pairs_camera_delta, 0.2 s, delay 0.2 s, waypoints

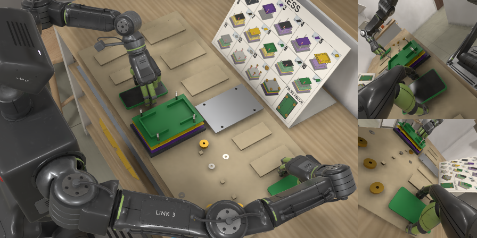R 317 180 1308, 9 53 84, -52 -70 50, 79, tips 15 -1 124, 24 94 126, 6 94 125, -10 40 66, -21 39 60. L -112 -85 1495, 0 58 81, -47 -72 51, 79, tips 15 0 124, 23 -94 125, 6 -94 125, -10 -40 66, -21 -39 60. Base. Camera 1191, 0 -58 -81

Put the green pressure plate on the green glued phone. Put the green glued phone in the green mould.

R: position x=+0 y=+0 z=-1 rotation rx=+0.0 ry=+0.4 rz=+0.4 grip=-12 thumb thumb_x=+0 thumb_y=+4 thumb_z=+0 index index_x=+0 index_y=-2 index_z=+0 middle middle_x=+0 middle_y=-4 middle_z=+0 ring ring_x=+0 ring_y=+0 ring_z=+0 little little_x=+0 little_y=+0 little_z=+0 | L: position x=+0 y=+0 z=+0 grip=-14 thumb thumb_x=+0 thumb_y=-6 thumb_z=+0 index index_x=+0 index_y=+4 index_z=+0 middle middle_x=+0 middle_y=+4 middle_z=+0 ring ring_x=+0 ring_y=+0 ring_z=-1 little little_x=+0 little_y=+1 little_z=+0 | base forward=+0 left=+0 turn_left=+0.0
